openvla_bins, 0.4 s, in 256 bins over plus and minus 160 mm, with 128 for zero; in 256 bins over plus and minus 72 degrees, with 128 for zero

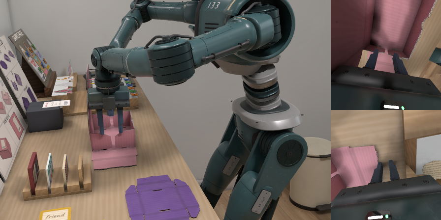R -201 10 1461, -6 96 28, -24 -29 93, 19. L -154 54 1136, 2 92 40, 99 -8 14, 41. Base. Camera 451, -5 -95 -30

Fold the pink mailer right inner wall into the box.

131 126 128 120 123 167 46 128 128 128 128 128 128 98 128 128 128
